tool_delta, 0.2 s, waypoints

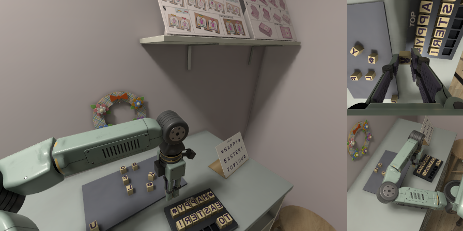R -12 428 342, -3 100 5, 49 5 -87, 23. Base. Camera 532, 0 41 91, 100 0 0

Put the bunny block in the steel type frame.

R534550501501501504477 B500500500
